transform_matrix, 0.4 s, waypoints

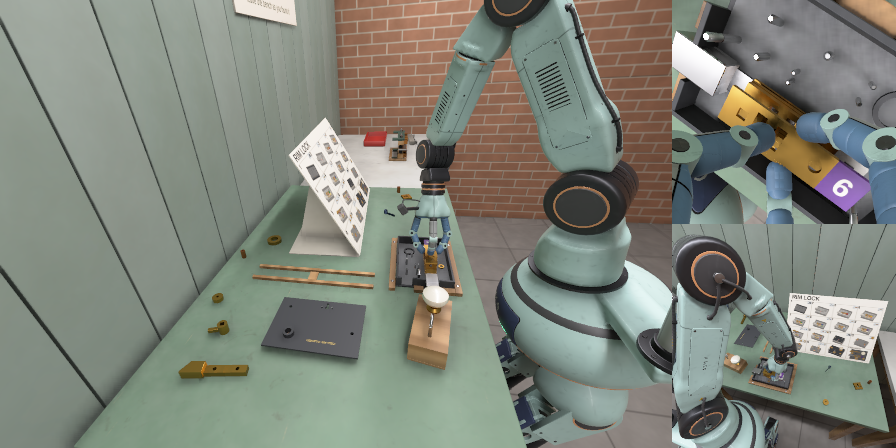R 233 -106 51, -3 33 -94, 1 -94 -33, 23, tips 0 -15 143, 19 7 146, -21 8 146. Base. Camera 317 599 524, 21 -85 -49, -98 -21 -6
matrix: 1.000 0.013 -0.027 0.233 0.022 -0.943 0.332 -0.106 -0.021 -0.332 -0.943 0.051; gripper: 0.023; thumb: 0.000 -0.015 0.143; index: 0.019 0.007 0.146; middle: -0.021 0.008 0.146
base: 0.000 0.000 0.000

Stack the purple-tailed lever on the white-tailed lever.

matrix: 1.000 0.017 -0.026 0.233 0.025 -0.944 0.330 -0.106 -0.019 -0.330 -0.944 0.045; gripper: 0.009; thumb: 0.000 -0.016 0.143; index: 0.009 0.005 0.142; middle: -0.011 0.006 0.142
